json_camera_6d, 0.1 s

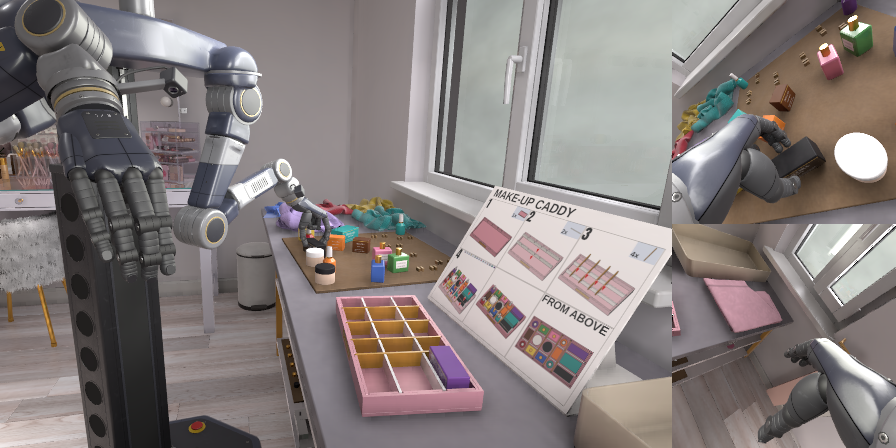R -199 25 429, -2 97 24, 68 19 -70, 96, tips 15 -12 123, 21 106 124, 4 106 125, -13 107 122, -28 104 102. L -65 51 1279, -3 97 24, -88 9 -46, 42, tips 15 -18 125, 24 -75 125, 6 -75 126, -10 -40 66, -21 -39 59. Base. Camera 1143, 2 -97 -24
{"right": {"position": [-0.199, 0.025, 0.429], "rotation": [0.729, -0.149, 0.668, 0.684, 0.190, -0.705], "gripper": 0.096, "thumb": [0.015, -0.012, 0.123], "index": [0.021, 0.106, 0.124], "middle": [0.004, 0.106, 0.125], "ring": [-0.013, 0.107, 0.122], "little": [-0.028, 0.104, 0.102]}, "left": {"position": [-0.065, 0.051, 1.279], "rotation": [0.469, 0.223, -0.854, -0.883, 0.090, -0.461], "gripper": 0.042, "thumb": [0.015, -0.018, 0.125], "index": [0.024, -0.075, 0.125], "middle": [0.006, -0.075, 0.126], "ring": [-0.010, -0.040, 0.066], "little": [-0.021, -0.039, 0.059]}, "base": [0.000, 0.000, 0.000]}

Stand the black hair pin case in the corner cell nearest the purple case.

{"right": {"position": [-0.199, 0.025, 0.429], "rotation": [0.729, -0.147, 0.668, 0.684, 0.189, -0.705], "gripper": 0.096, "thumb": [0.015, -0.012, 0.123], "index": [0.021, 0.106, 0.124], "middle": [0.004, 0.106, 0.125], "ring": [-0.013, 0.107, 0.122], "little": [-0.028, 0.104, 0.102]}, "left": {"position": [-0.065, 0.051, 1.279], "rotation": [0.469, 0.223, -0.854, -0.883, 0.090, -0.461], "gripper": 0.032, "thumb": [0.015, -0.023, 0.125], "index": [0.024, -0.070, 0.125], "middle": [0.006, -0.069, 0.126], "ring": [-0.010, -0.040, 0.066], "little": [-0.021, -0.039, 0.059]}, "base": [0.000, 0.000, 0.000]}
